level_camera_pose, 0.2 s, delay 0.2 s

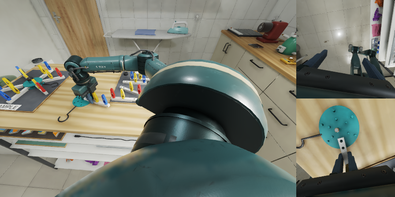R -304 433 426, -1 100 1, 33 0 94, 15. L -374 294 -258, 0 100 0, 43 0 90, 110. Base. Head -65 45. Camera 459, 0 70 71, 100 0 0
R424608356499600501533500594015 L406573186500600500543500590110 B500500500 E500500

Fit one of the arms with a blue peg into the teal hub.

R424611356499600501533500594000
